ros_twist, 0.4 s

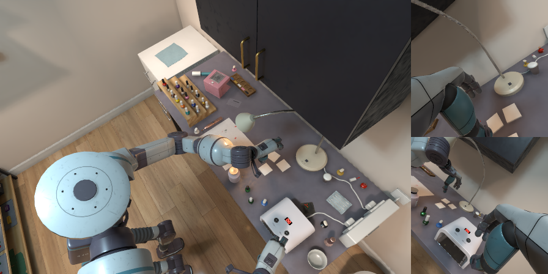R 601 -274 230, 21 12 -97, 84 48 25, 43, tips 22 26 153, 33 89 154, 9 89 154. L 806 135 154, 27 13 -95, -92 -26 -29, 82, tips 22 -7 153, 33 -110 155, 9 -109 154. Base. Camera 473 -366 1339, 5 53 -85, 93 -34 -16

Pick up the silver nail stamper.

right_twist: {linear: {x: 0.000, y: 0.000, z: 0.000}, angular: {x: 0.00, y: 0.00, z: 0.00}}
right_gripper: {position: 0.047}
right_thumb: {thumb_x: -0.003, thumb_y: -0.027, thumb_z: 0.005}
right_index: {index_x: 0.000, index_y: 0.019, index_z: 0.002}
right_middle: {middle_x: 0.000, middle_y: 0.015, middle_z: 0.004}
left_twist: {linear: {x: 0.157, y: -0.169, z: -0.042}, angular: {x: 0.01, y: 0.23, z: -0.17}}
left_gripper: {position: 0.070}
left_thumb: {thumb_x: 0.000, thumb_y: -0.012, thumb_z: 0.000}
left_index: {index_x: 0.000, index_y: 0.012, index_z: 0.000}
left_middle: {middle_x: 0.000, middle_y: 0.011, middle_z: 0.000}
cmd_vel: {linear: {x: 0.000, y: 0.000}, angular: {z: 0.000}}
